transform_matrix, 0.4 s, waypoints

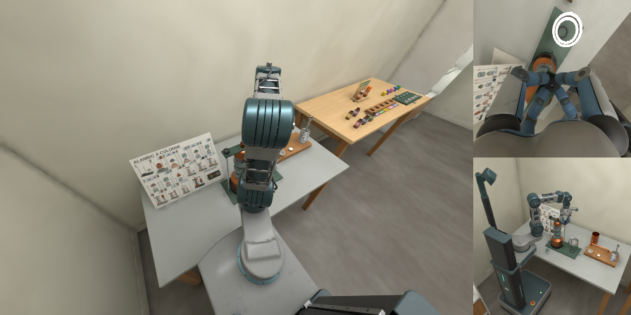R 431 -243 360, 0 1 -100, -96 29 0, 21, tips 0 -20 156, 20 0 156, 0 20 156, -19 0 156. Base. Camera 8 122 838, 57 -34 -75, -51 -86 0
matrix: -0.287 -0.958 0.000 0.431 -0.958 0.287 0.006 -0.243 -0.005 0.002 -1.000 0.360; gripper: 0.021; thumb: 0.000 -0.020 0.156; index: 0.020 0.000 0.156; middle: 0.000 0.020 0.156; ring: -0.019 0.000 0.156
base: 0.000 0.000 0.000

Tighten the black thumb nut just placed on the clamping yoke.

matrix: -0.285 -0.958 0.000 0.431 -0.958 0.285 0.005 -0.242 -0.005 0.001 -1.000 0.362; gripper: 0.034; thumb: 0.000 -0.028 0.156; index: 0.028 0.000 0.157; middle: 0.000 0.028 0.157; ring: -0.027 0.000 0.157
